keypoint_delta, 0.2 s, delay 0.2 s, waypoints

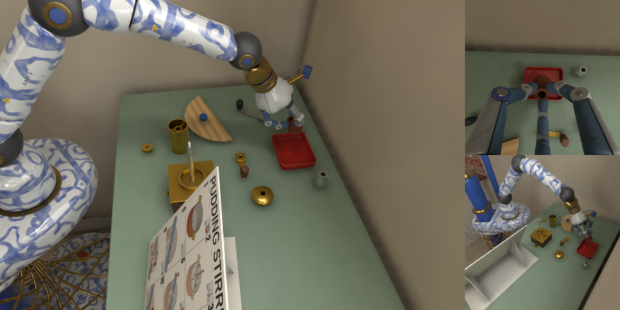R 172 567 616, 54 83 12, -22 28 -93, 17, tips 0 -18 146, 14 7 146, -14 9 144. Base. Camera 699, 3 75 66, 100 -4 0

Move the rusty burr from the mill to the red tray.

R497528498500501486508492518t501514493i486491492m507493496 B500499500
